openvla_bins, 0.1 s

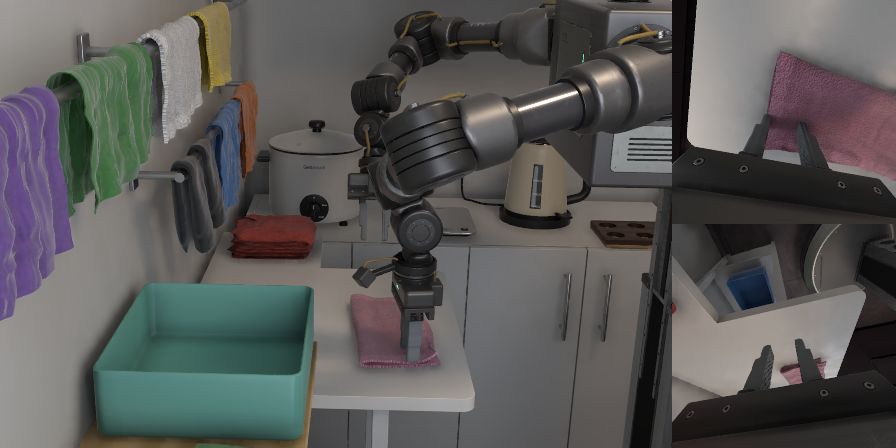R 77 21 1832, -3 99 -14, 100 2 -1, 31. L 118 197 1459, -2 94 33, -12 -33 93, 36. Base. Camera 645, 1 -95 -30

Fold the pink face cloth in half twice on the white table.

128 128 128 128 128 128 72 128 129 128 128 128 128 84 128 128 128
